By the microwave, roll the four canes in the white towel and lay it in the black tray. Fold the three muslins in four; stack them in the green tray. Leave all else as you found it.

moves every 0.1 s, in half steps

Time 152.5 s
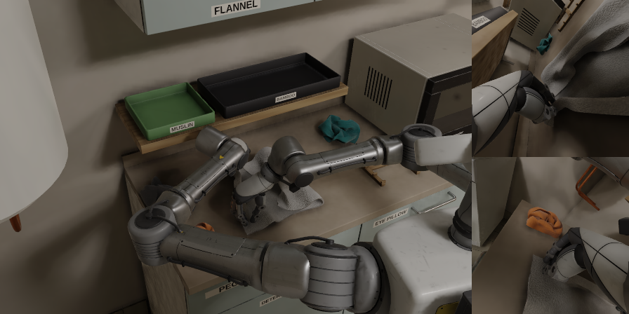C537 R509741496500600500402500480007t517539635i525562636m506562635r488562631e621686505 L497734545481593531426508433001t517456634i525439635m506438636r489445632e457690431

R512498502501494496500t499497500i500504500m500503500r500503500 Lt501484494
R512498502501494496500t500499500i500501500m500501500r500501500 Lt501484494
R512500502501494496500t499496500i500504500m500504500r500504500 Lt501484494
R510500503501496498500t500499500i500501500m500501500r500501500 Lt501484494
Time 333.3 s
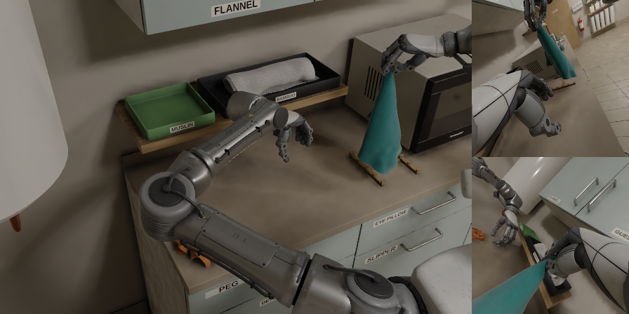C537 R602651543448583521416446506000t519553631i527560636m507555634r489552632e710660481 L540691510524597505430521432060t512487634i525411636m507411635r489410631e468652413

R476504465501468492500t503528483 L491508522499514497500e516516535
R476504463501466492500t503528483e455500521 L488508524499514497500
R476506463501466492500t503528483e456498519 L490506524497516497500
R478506464502468492500t503528483 L490506524496516499500
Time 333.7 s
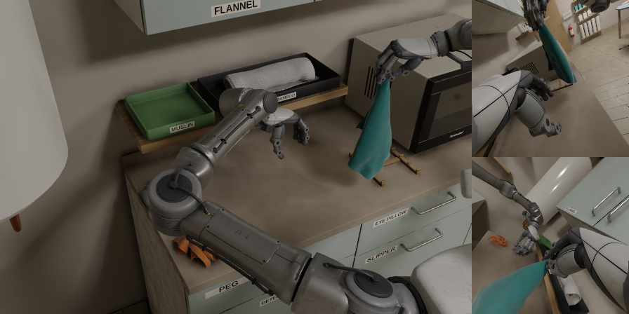C537 R597652536449585511414450488000t519553631i527559636m507555634r489552632e703661485 L538692515526597501424521438060t512487634i525411636m507411635r489410631e471656419

R478506464502468492500t503528483 L491506522498514499500
R478506464502468492500t503528483 L491506522498512499500
R476504465502468492500t503528483 L493506523498512499500
R479506468504470493500t503528483 L493506521498514499500
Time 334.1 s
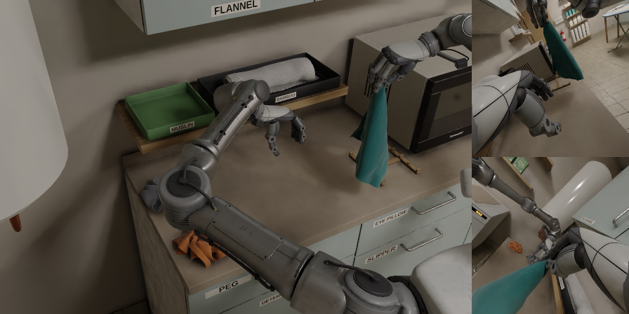C537 R592654528452588501418456465000t519554631i527559636m507555634r489552632e694661488 L535694521527596496418521447060t512487634i525411636m507411635r489410631e476659427

R481506469504472495500t503528483 L494506519498514499500
R483504469504474495500t503528483 L492506518498512499500
R482504471504476495500t503528483 L495504517498510499500
R483504474504478495500t503528483 L496502513498508499500
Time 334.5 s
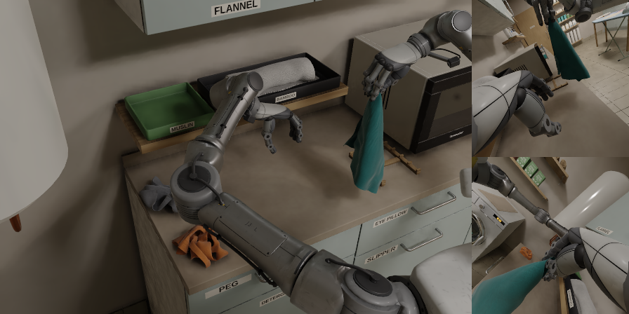C537 R588656522456590495424460449000t519554631i527559636m507555634r489552632e687660490 L534696525527596492414521454060t512487634i525411636m507411635r489410631e481662433

R486502477503480497500t503528483 L496502511500508500500
R490500480503484497500t503528483 L496502511500508500500
R491502482503486499500t503528483 L498502508500506500500
R494502486501490498500t503528483 L498502506498504499500
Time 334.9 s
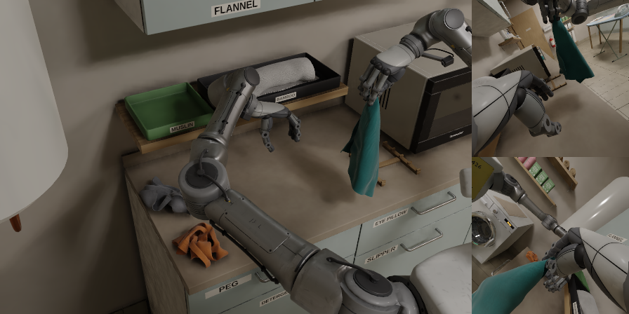C537 R586657519458590492430462440000t519554631i527559636m507555634r489552632e681660491 L533696527527596491412521458060t512487634i525411636m507411635r489410631e485663438

R497500489501492498500t503528483 L499500502
R500498494t503528483 L502498501500502500500
R501498496t503528483
Rt503528483
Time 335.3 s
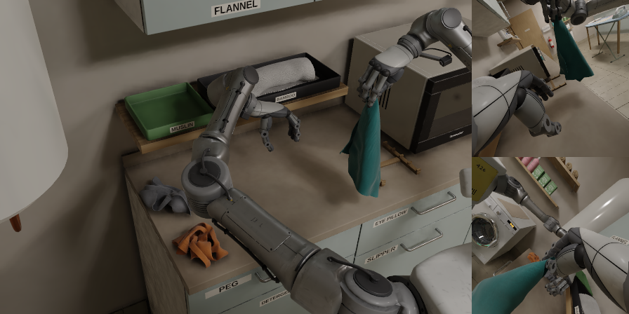C537 R585657518459591491431463438000t519554631i527559636m507555634r489552632e680660491 L532697528528596490411521459060t512487634i525411636m507411635r489410631e486663439

Rt503528483
Rt503528483
Rt503528483
Rt503528483
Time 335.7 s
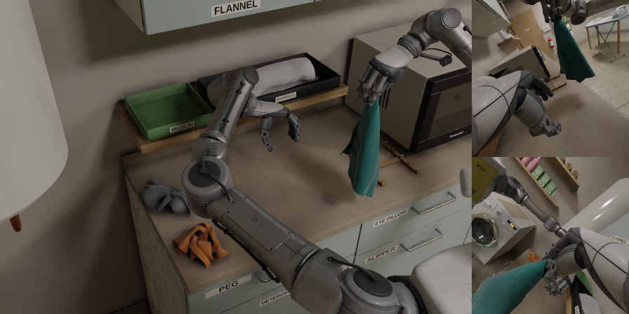C537 R585657518459591491431463438000t519554631i527559636m507555634r489552632e680660491 L532697528528596490411521459060t512487634i525411636m507411635r489410631e486663439

Rt503528483
Rt503528483
Rt503528483
Rt503528483
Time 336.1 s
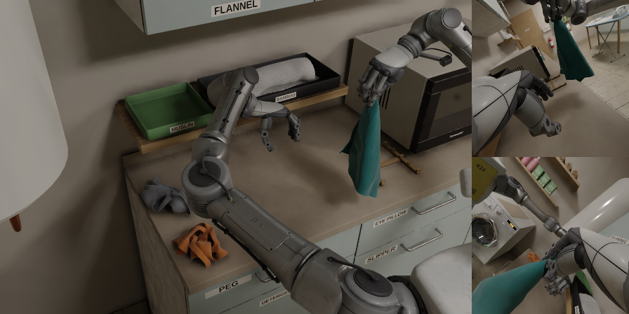C537 R585657518459591491431463438000t519554631i527559636m507555634r489552632e680660491 L532697528528596490411521459060t512487634i525411636m507411635r489410631e486663439

Rt503528483
Rt503528483
Rt503528483
Rt503528483
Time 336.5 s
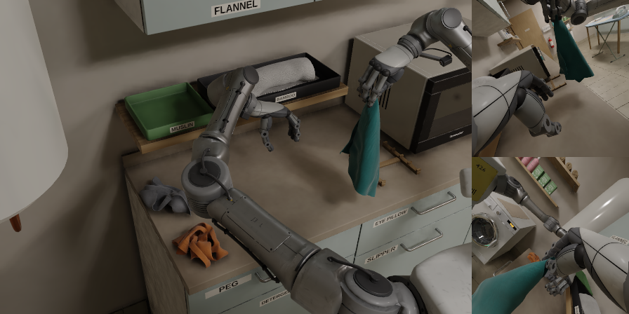C537 R585657518459591491431463438000t519554631i527559636m507555634r489552632e680660491 L532697528528596490411521459060t512487634i525411636m507411635r489410631e486663439

Rt503528483
Rt503528483
Rt503528483
Rt503528483
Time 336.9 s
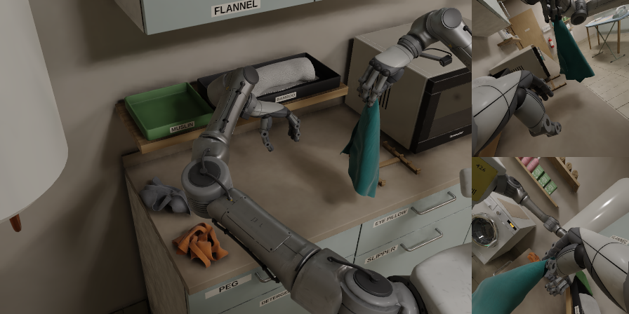C537 R585657518459591491431463438000t519554631i527559636m507555634r489552632e680660491 L532697528528596490411521459060t512487634i525411636m507411635r489410631e486663439

Rt503528483
Rt503528483
Rt503528483
Rt503528483 Li500501500m500501500r500501500
R502498494500498500500t503528483 L504500495
R502500492t503528483 L507504492497500501500t500499500
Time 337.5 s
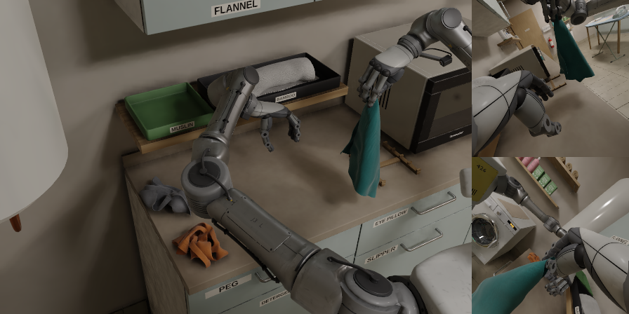C537 R586657517459591491431463438000t519554631i527559636m507555634r489552632e680660491 L533697527527596490411521459059t512487634i524412636m507412635r489411631e486663439

R502502488500494500500t503528483 L511508487496498501500t500497500i500501500r500501500
R505502485500492500500t503528483e496500499 L518512483494498498500t500492500i500504500m500502500r500502500
R504502480500490500500t503528483 L522516478494498498500t500499500i500501500m500501500
R505504477500490500500t503528483 L527520475492498499500t500495500i500503500m500503500e498504499
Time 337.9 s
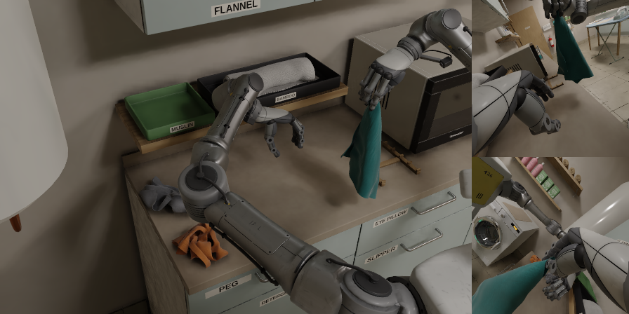C537 R586658514460591488435463434000t519554631i527559636m507555634r489552632e680660491 L536700524528595486412520457053t513482634i524414636m506413635r489413631e484665437

R507506473500488500500t503528483 L531522474490496499500t500503500i501500500m500501500
R507506471500486500500t503528483 L534526473489496496500t500501500i500501500m500501500r500501500
R507506471500484500500t503528483 L535528469487498496500
R505506470500484500500t503528483 L535528469486498498500m500501500r500502500
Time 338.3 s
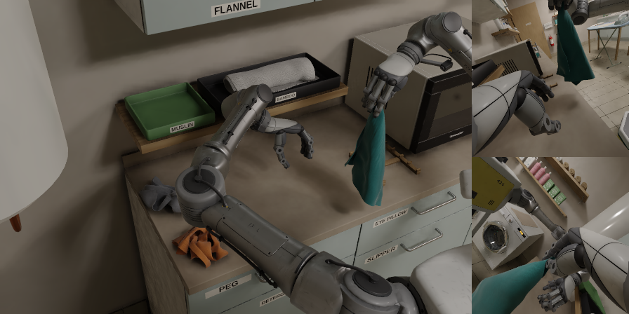C537 R587659509461591485441463428000t519554631i527560636m507555634r489552632e680662491 L543706518530593478413517453053t513483634i525415636m506414635r489414631e482666436

R505506472500486500500t503528484 L537528470486498498500r500501500
R505506472500486500500t503528484 L536528472487498496500t500499500i500501500r500501500
R507506473500486500500t503528484 L536528474487498496500
R506504475500488500500t503528483 L535526477487498496500i500501500m500501500r500501500
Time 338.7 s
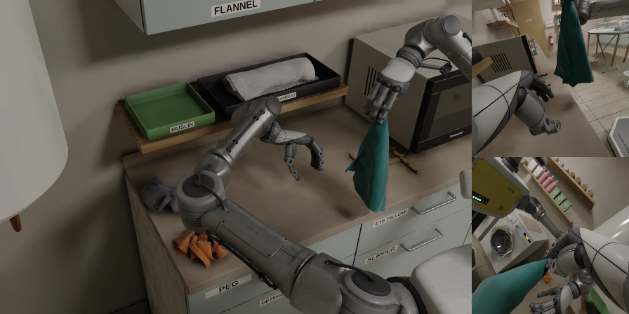C537 R588661503462591481449463423000t519555631i528560637m507556635r489552632e680664491 L551712513533589470414514450051t513483634i525415636m506415635r489415631e482669435

R505504477500490500500t503528483 L531522481487498496500t500497500i500502500
R504504480500490500500t503528483i492474488 L530520484487500496500t500499500i500501500r500501500
R502502486t503528483e493498502 L529518488486502498500t500497500i500502500m500501500r500501500
R501500490500496500500t503528483 L528516490484502497500t500501500i500501500
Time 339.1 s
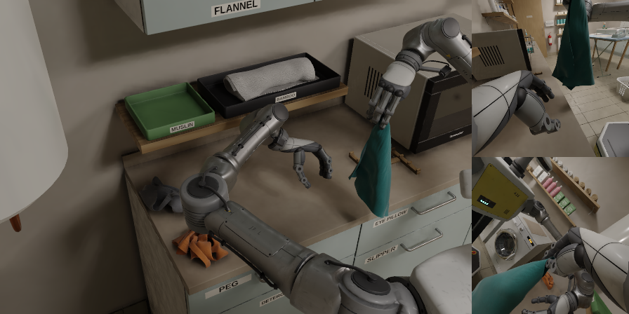C537 R589662500463591479453463420000t519554631i528560637m507556635r489552632e680665491 L556716510535586462415512449049t513481634i524417636m506416635r489415631e484672437

Rt503528482m499489494 L528514492483502495500
Rt503528482 L529516495483502495500t500501500r500501500
Rt503528482 L530518497483504495500e536514531
Rt503528483m498489494 L535516496481504494500t500499500m500501500e542516534
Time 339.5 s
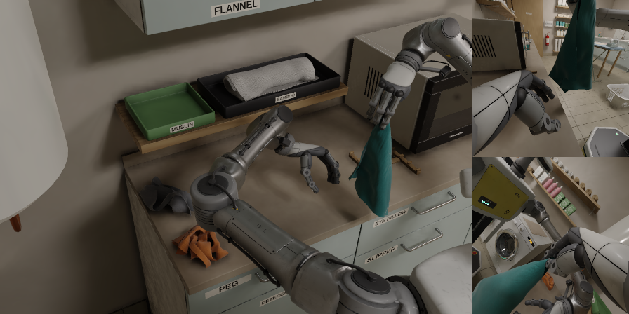C537 R589662500464591479453463420000t519554631i528560637m508556635r489552632e680665491 L563720509537577449414509450048t513482634i524417636m506417635r489416631e489675442

Rt503528483 L535516496479504493500
Rt503528483 L532516498478502495500
Rt503528482 L532514500480502496500
Rt503528482 L532514500481504494500r500501500
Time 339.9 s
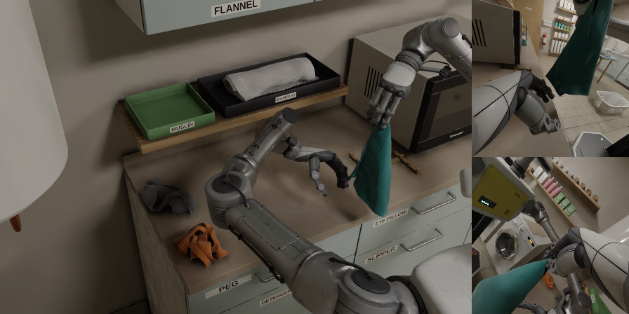C537 R589662500464591479453463420000t519554631i528560637m507555635r489552632e680665491 L570723508539567437413505451047t513481634i524417636m506418635r489417631e497680447

Rt503528482 L532514498481504494500
Rt503528482 L530514499481502494500t500499500i500501500m500501500
Rt503528482 L525512500484502497500
Rt503528482 L524510497486502498500
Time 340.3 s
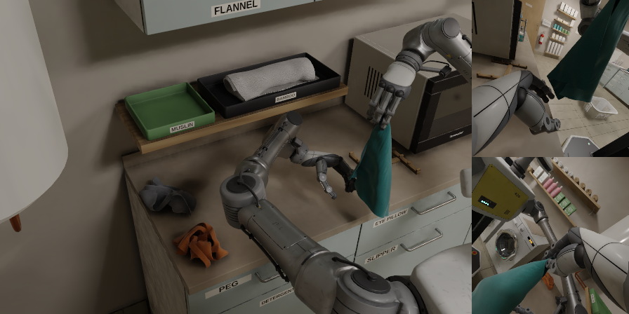C537 R589662500464591479453463420000t519554631i528560637m507555635r489552632e680665491 L575726508540557428412502452046t513480634i524418636m506418635r489417631e505684452

Rt503528483 L520508498487502496500
Rt503528483 L518506497489502496500r500501500
Rt503528483 L511504497492502498500
Rt503528482 L507502498496500499500
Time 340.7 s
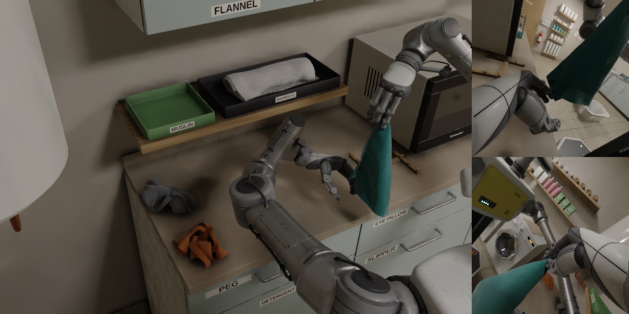C537 R589662500463591479453463420000t519554631i528560637m507555635r489552632e680665491 L579727508541550424412500453046t514480634i524418636m506419635r489418632e510687454

Rt503528482
Rt503528483
Rt503528483
Rt503528483
Rt503528482
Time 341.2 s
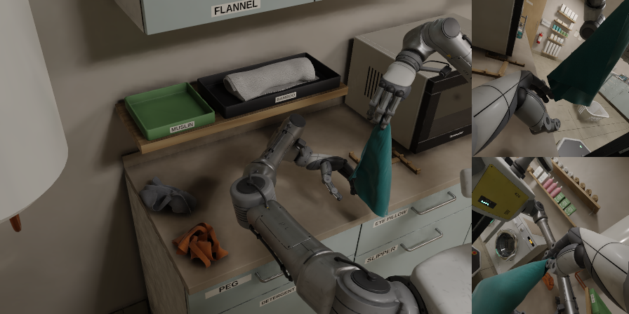C537 R589662500463591479453463420000t519554631i528560637m507555635r489552632e680665491 L579727508541550424412500453046t514480634i524418636m506419635r489418632e511687455

Rt503528482
Rt503528483
Rt503528483
Rt503528483
Rt503528482 L501496496498500499500i500501500r500502500
Rt503528482 L504496495492502498500t500493499i500504499m500502499e522516505
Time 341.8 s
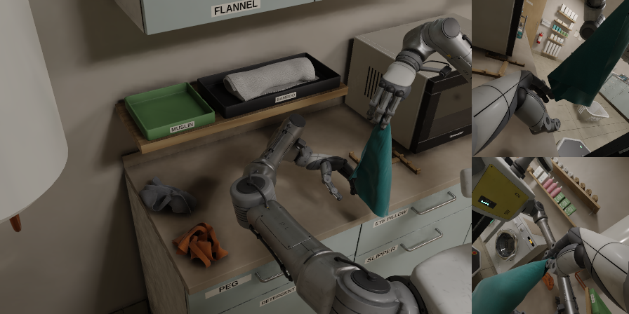C537 R589662500463591479453463420000t519554631i528560637m507555635r489552632e680665491 L579727508541550424412500453046t514480634i524418636m506419635r489418632e511687455

Rt503528483 L507494492487502494500t500499500i500502500m500501500e525526506
Rt503528483 L509492490482502490500m500500501r500502500e532534506
Rt503528483 L510488488480502489500t500491499i500506499m500503500r500503500e532530506
Rt503528482 L508490488480502489500t500500501i500501500m500501500r500502500
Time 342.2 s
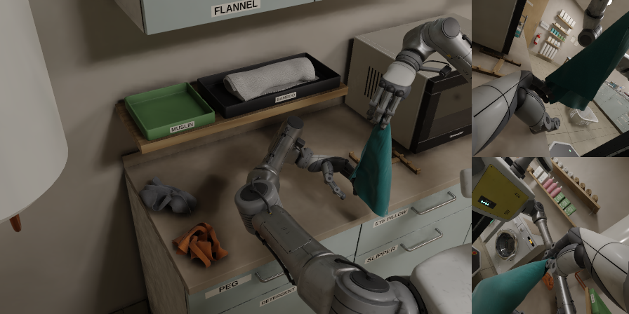C537 R589662500463591479453463420000t519554631i528560637m507555635r489552632e680665491 L580725507542538418411500454040t514477634i524422635m506420636r489421631e514693455

Rt503528482 L506488489483502493500t500498500i500502500m500504500r500502500
Rt503528483 L504486493487502494500t500497500i500502500m500502500
Rt503528483 L504484493489502494500t500499500i500501500m500501500
Rt503528483 L502484492489500494500t500498500m500501500
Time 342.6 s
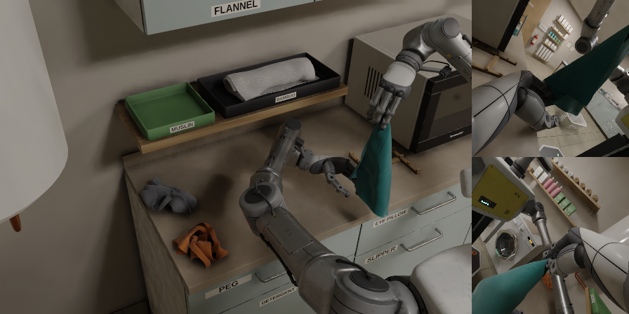C537 R589662500463591479453463420000t519554631i528560637m507555635r489552632e680665491 L581723506543528414411500455033t515473634i524425635m506423635r489423631e517695456

Rt503528482 L502482494491500495500t500495499i500503500m500503500r500505500
Rt503528482 L502482494491502495500t500501500i501500500m500502500r500501500
Rt503528483 L502482494492502498500t499500500m500501500r500501500
Rt503528483 L502484494494500498500t499503500i500499500r500498500
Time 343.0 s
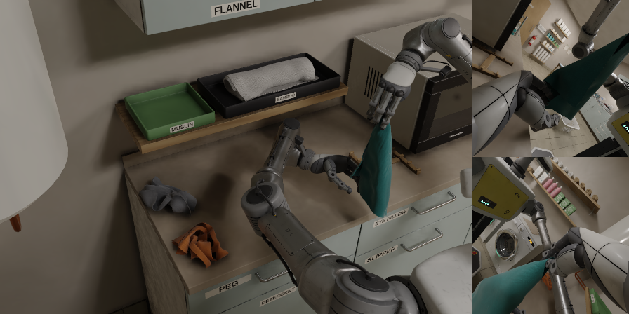C537 R589662500463591479453463420000t519554631i528560637m507555635r489552632e680665491 L582719505543520412410500456031t515472634i525425635m506425635r489425631e518695456

Rt503528483 L500486494496500499500t500501500
Rt503528483 L499490496497500497500
Rt503528482
Rt503528482 L501496496
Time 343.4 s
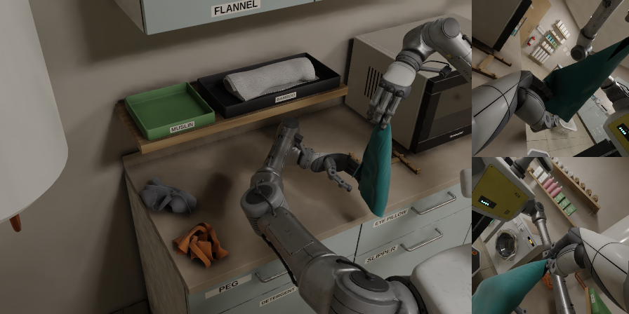C537 R589662500463591479453463420000t519554631i528560637m507555635r489552632e680665491 L582717505543518412410500456032t515473634i525425635m506425635r489424632e518695456

Rt503528483
Rt503528483
Rt503528483
Rt503528482
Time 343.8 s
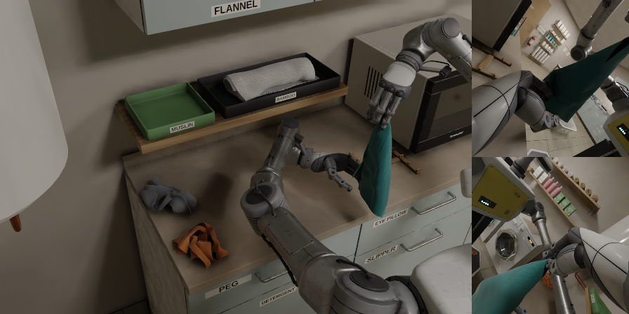C537 R589662500463591479453463420000t519554631i528560637m507555635r489552632e680665491 L582717505543518412410500456032t515473634i525425635m506425635r489424632e518695456

Rt503528482 L499498496
Rt503528483 L500498494
Rt503528483
Rt503528483
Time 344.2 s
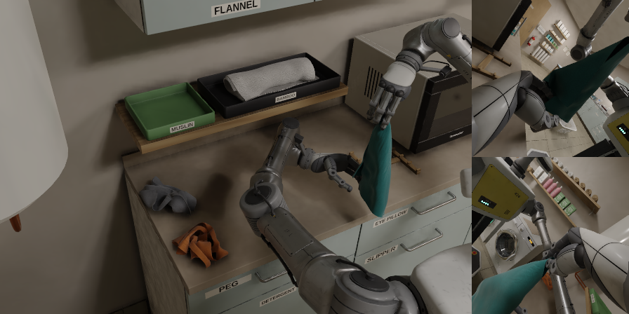C537 R589662500463591479453463420000t519554631i528560637m507555635r489552632e680665491 L582717505543518412410500456032t515473634i525425635m506425635r489424632e517695456

Rt503528482
Rt503528482
Rt503528483
Rt503528483 Lt500499500i500501500m500502500r500503500
Rt503528483 Li500500501m500501500r500505500e513508504
Rt503528482 L503496497t501490498i500505499m500503499r500505500
Rt503528482 L506496496t500500501i500501500m500502500r500502500
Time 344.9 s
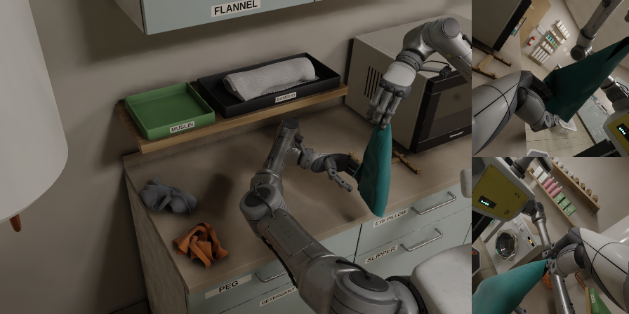C537 R589662500463591479453463420000t519554631i528560637m507555635r489552632e680665491 L582717505543518412410501456028t515471634i525426636m506426635r489429632e517696455

Rt503528483 L506496496t500498501i500504500m500504500r500503500
Rt503528483 L504496495t500500501i500503500m500504500r500504500
Rt503528483 L504498495t501496500i500504500m500504500
Rt503528483 Lt501495500i500505500m500504500r500504500
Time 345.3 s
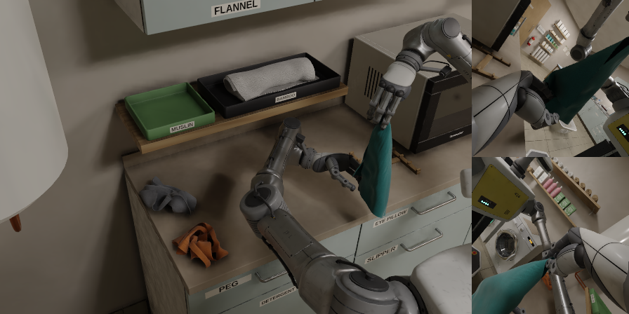C537 R589662500463591479453463420000t519554631i528560637m507555635r489552632e680665491 L583717505543518412410501456021t515468634i525431635m506431635r489432632e517696455

Rt503528482 L501498496t501496500m500504500
Rt503528482 Lt501496500i500504500m500504500
Rt503528483 Lt501490497i499505498m500503499r500504500
Rt503528483 Lt500501500i501500500m500499500r500502500
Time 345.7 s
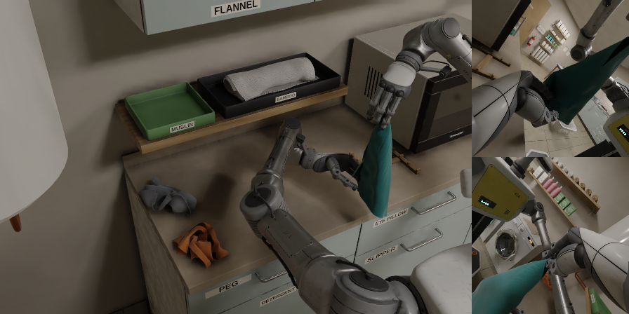C537 R589662500463591479453463420000t519554631i528560637m507555635r489552632e680665491 L583717505543518412410500456012t516464634i525435635m506435635r489435632e518697455

Rt503528483 Lt500499500i500501500m501500500
Rt503528482 Lt500491497i500505499m500503499r500503500
Rt503528482 Lt500501501i500500501m500501501r500501500
Rt503528483 Lt500501501i500500501
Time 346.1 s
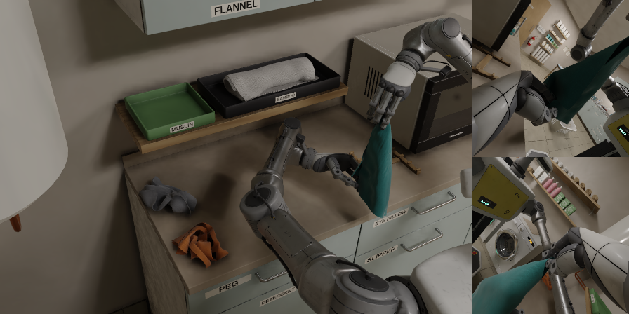C537 R589662500463591479453463420000t519554631i528560637m507555635r489552632e680665491 L583717505543518412410501456002t518456632i525439634m506437634r489439632e518697455

Rt503528483 Lt500492497i499505498m500502499r500502500
Rt503528483 Lt503475489i498515494m500508496r500503500
Rt503528482 Lt499503501i500499500m500501500r500501500
Rt503528482 Lm500501502r500503500
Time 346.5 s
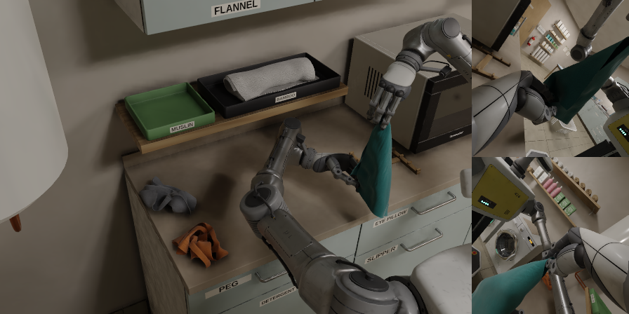C537 R589662500463591479453463420000t519554631i528560637m507555635r489552632e680665491 L583717505543518412410500456000t518454632i525440634m507441633r489441632e518697455

Rt503528483 Li500497501m500501502r500506500
Rt503528483 Lm500504501
Rt503528483 Lm500505500r500506499
Rt503528482 Lm500505500
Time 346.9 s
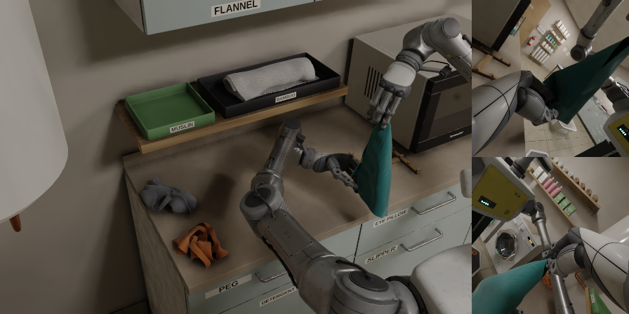C537 R589662500463591479453463420000t519554631i528560637m507555635r489552632e680665491 L583717505543518412410500456005t517461634i525437635m507443636r489447632e518697455

Rt503528482 Lm500506500
Rt503528483 Lt501493498i500503499m500502499r500498500
Rt503528483 Lt502477492i498511496m499505497r500498500
Rt503528483 Lt504464483i497519492m499508494
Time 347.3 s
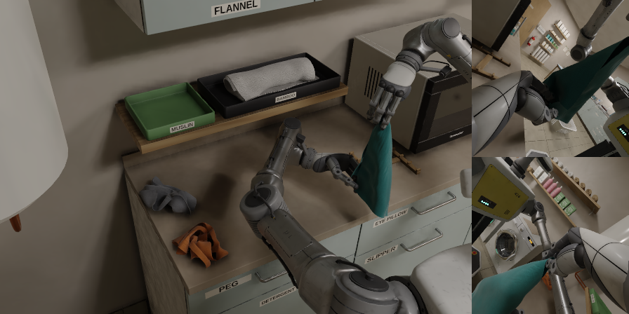C537 R589662500463591479453463420000t519554631i528560637m507555635r489552632e680665491 L583717505543518412410501456001t517459634i525439635m507446636r489447631e518697455

Rt503528482 Lt505464480i497518491m499511493
Rt503528482 Lt504466481i497519491r500501500
Rt503528483 Lt504466481
Rt503528483 Lt504467481
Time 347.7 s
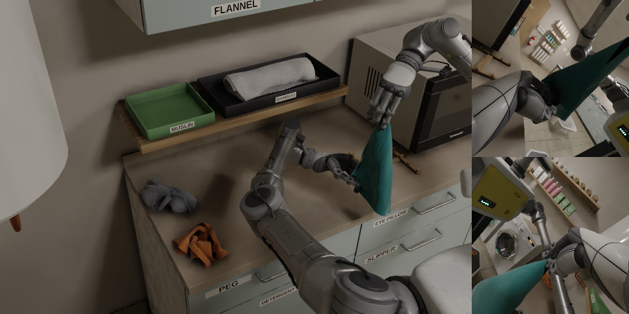C537 R589662500463591479453463420000t519554631i528560637m507555635r489552632e680665491 L583717505543518412410500456000t518453632i529443634m506447634r489447631e518697455

Rt503528483 Lt504468482i492516493m500511495r500501500
Rt503528482 Lt504468482
Rt503528482 Lt504468482
Rt503528483 Lt504468482i497521490
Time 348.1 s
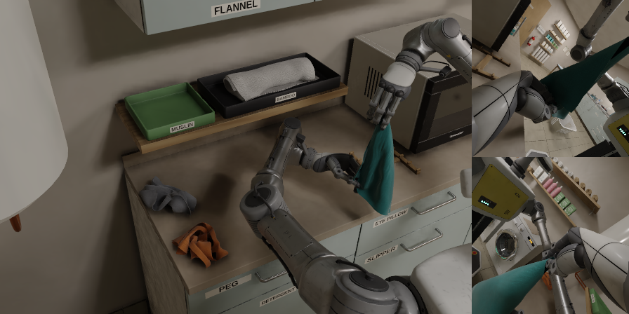C537 R589662500463591479453463420000t519554631i528560637m507555635r489552632e680665491 L583717505543518412410501456000t518452632i522439635m507447635r489448631e518696456

Rt503528483 Lt504468482i499523489m498511494r500501500
Rt503528483 Lt504468482
Rt503528482 Lt504469482m499512493
Rt503528482 Lt503471483i494520490
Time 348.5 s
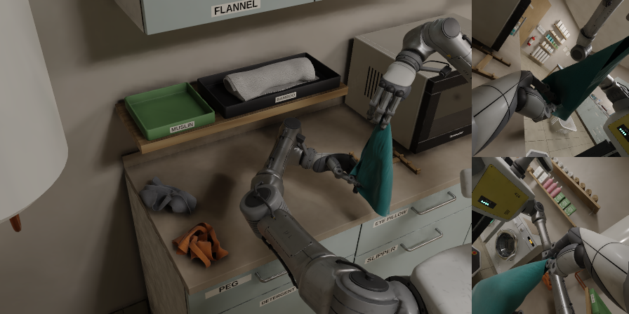C537 R589662500463591479453463420000t519554631i528560637m507555635r489552632e680665491 L583717505543518412410500456000t519448631i528441635m504448635r489450631e518697455

Rt503528483 Lt503471483
Rt503528483 Lt503471483i494521490
Rt503528483 Lt503471483m498513493
Rt503528482 Lt503471483
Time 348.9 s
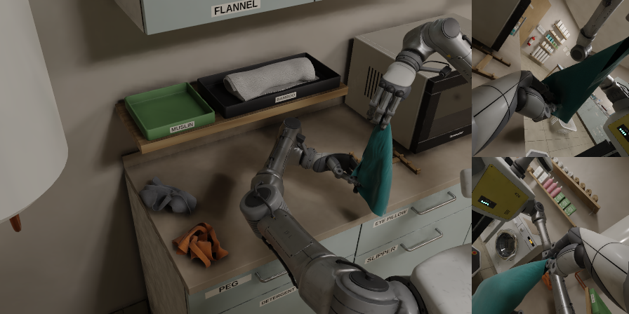C537 R589662500463591479453463420000t519554631i528560637m507555635r489552632e680665491 L583717505543518412410500456000t519448631i526440635m508446636r489449631e518696455

Rt503528482 Lt503471483
Rt503528483 Lt503472483
Rt503528483 Lt503472483i492519491
Rt503528483 Lt503472483
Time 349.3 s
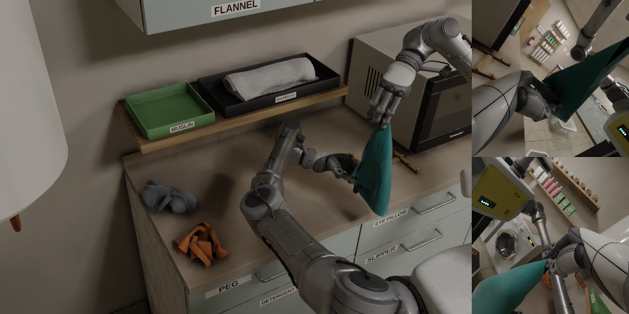C537 R589662500463591479453463420000t519554631i528560637m507555635r489552632e680665491 L583717505543518412410501456000t519447631i528442635m503447636r489450631e518697455

Rt503528483 Lt503472484
Rt503528482 Lt503473484i494522490
Rt503528482 Lt503473483i495522489
Rt503528483 Lt503473483
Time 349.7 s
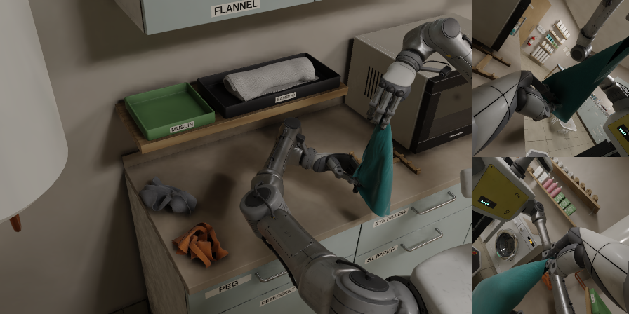C537 R589662500463591479453463420000t519554631i528560637m507555635r489552632e680665491 L583717505543518412410500456000t519447631i527440636m503447635r489450631e518696455

Rt503528483 Lt503472483
Rt503528483 Lt503473483
Rt503528482 Lt503473483m502512493
Rt503528482 Lt503473483
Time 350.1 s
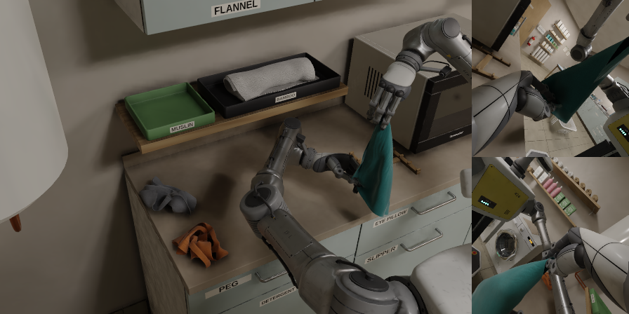C537 R589662500463591479453463420000t519554631i528560637m507555635r489552632e680665491 L583717505543518412410500456000t519446631i526440636m504447635r489450631e518696455

Rt503528483 Lt503473484
Rt503528483 Lt503473484i495523489
Rt503528483 Lt503473484
Rt503528483 Lt503472484
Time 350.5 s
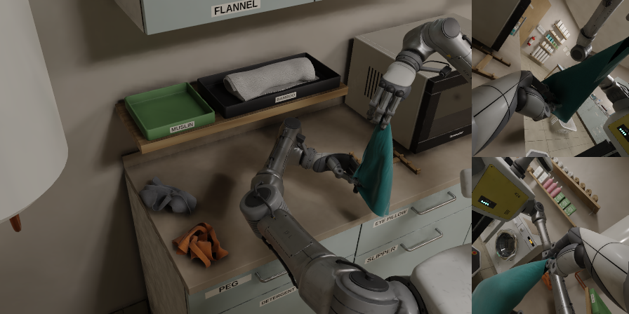C537 R589662500463591479453463420000t519554631i528560637m507555635r489552632e680665491 L583717505543518412410500456000t519447631i526440636m506447636r489449631e517696455

Rt503528482 Lt503472483
Rt503528482 Lt503472483
Rt503528483 Lt503472483m499514492
Rt503528483 Lt503472483
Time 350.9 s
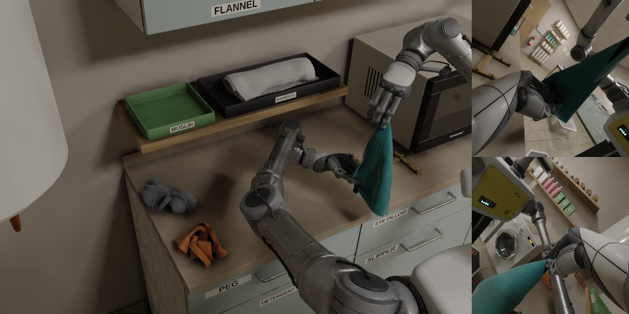C537 R589662500463591479453463420000t519554631i528560637m507555635r489552632e680665491 L583717505543518412410501456000t519446631i527440636m506447636r489449631e518696455

Rt503528483 Lt503472483
Rt503528483 Lt503472483
Rt503528482 Lt503472483
Rt503528482 Lt503472483
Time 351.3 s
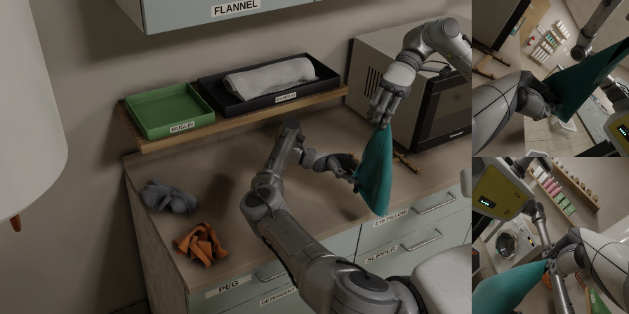C537 R589662500463591479453463420000t519554631i528560637m507555635r489552632e680665491 L583717505543518412410501456000t519446631i527440636m508444637r489449631e518697455

Rt503528483 Lt503472483
Rt503528483 Lt503472483
Rt503528483 Lt503472483
Rt503528483 Lt503472483
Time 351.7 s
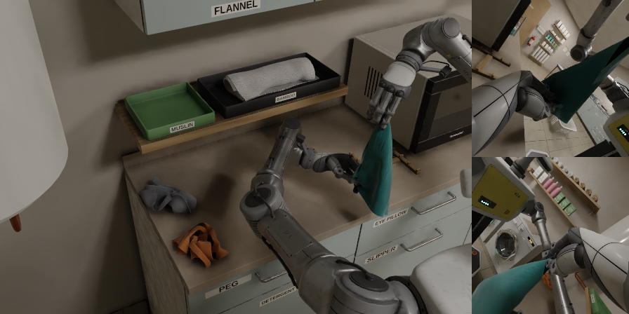C537 R589662500463591479453463420000t519554631i528560637m507555635r489552632e680665491 L583717505543518412410501456000t519447631i527440636m509444637r489449631e518697455

Rt503528483 Lt503472483
Rt503528482 Lt503472483i493523489
Rt503528482 Lt503472483
Rt503528483 Lt503472483
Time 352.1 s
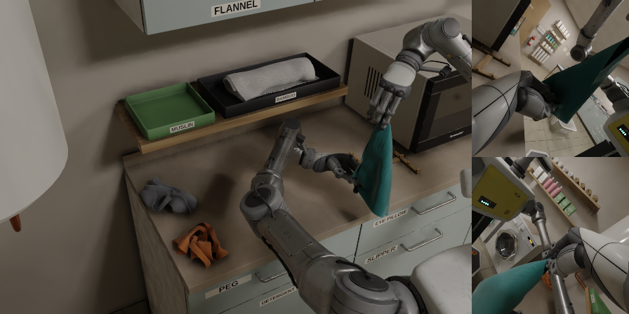C537 R589662500463591479453463420000t519554631i528560637m507555635r489552632e680665491 L583717505543518412410501456000t519447631i527440636m509444638r489449631e518697455

Rt503528483 Lt503472483
Rt503528483 Lt503472483
Rt503528483 Lt503472483
Rt503528483 Lt503472483
